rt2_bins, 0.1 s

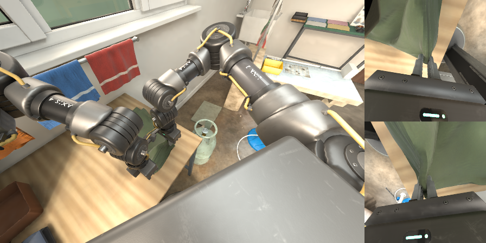R 398 -93 92, 0 0 -100, 88 48 0, 10. L 304 35 111, 0 0 -100, -88 -48 0, 13. Base. Head -25 53. Camera 119 -32 620, 55 -26 -80, -42 -91 0

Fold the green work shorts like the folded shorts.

0 128 128 136 128 128 128 242 128 128 136 128 128 128 239 128 128 128 128 128
